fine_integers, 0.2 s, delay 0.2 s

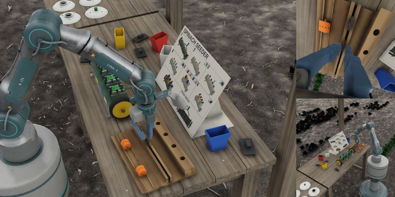R 412 -331 80, 0 0 -100, 96 -29 0, 14. Base. Camera -283 -1196 1196, 48 59 -64, 75 -66 -5
41182,-33079,8018,25269,18648,33,1400,0,0,0

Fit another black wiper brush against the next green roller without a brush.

41088,-33158,5203,25278,18653,36,1800,8,22,1
